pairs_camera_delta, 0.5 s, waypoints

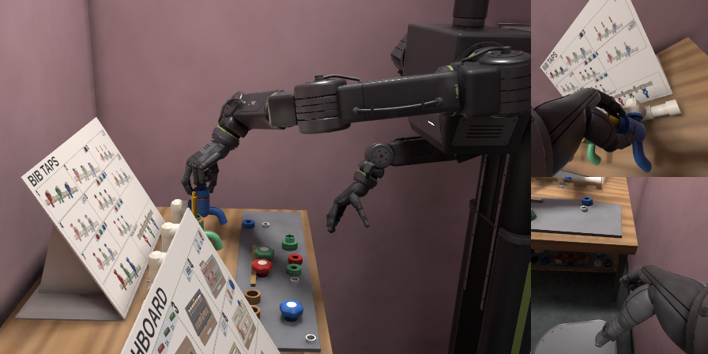R 216 128 1453, 6 97 -23, -89 16 43, 81, tips 13 -10 103, 18 89 104, 3 90 105, -11 90 102, -24 88 86. L -145 29 1263, -3 94 33, 89 -13 44, 29, tips 13 -18 104, 20 -59 106, 5 -60 104, -8 -34 53, -17 -33 47. Camera 570, 3 -94 -33

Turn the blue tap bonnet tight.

R: position x=+0 y=+0 z=-1 rotation rx=+0.1 ry=+0.0 rz=+0.0 | L: position x=+0 y=+1 z=-1 rotation rx=-1.6 ry=+54.6 rz=+18.8 grip=-15 thumb thumb_x=+3 thumb_y=-27 thumb_z=-9 index index_x=-2 index_y=+14 index_z=-4 middle middle_x=+0 middle_y=+10 middle_z=-3 ring ring_x=+0 ring_y=+0 ring_z=-4 little little_x=+0 little_y=+0 little_z=-3
